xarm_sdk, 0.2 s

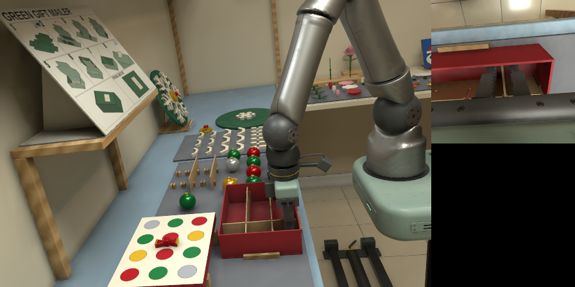R 350 221 56, 0 0 -100, 1 100 0, 20. Base. Camera 384 972 551, 13 -93 -35, -99 -8 -14
arm.set_servo_cartesian([349.6, 221.5, 55.8, -179.9, 0.0, 179.6])
arm.set_gripper_position(155)
base.move(0.0, 0.0, 0.0)

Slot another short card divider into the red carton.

arm.set_servo_cartesian([349.6, 221.5, 56.9, -179.9, 0.1, 179.5])
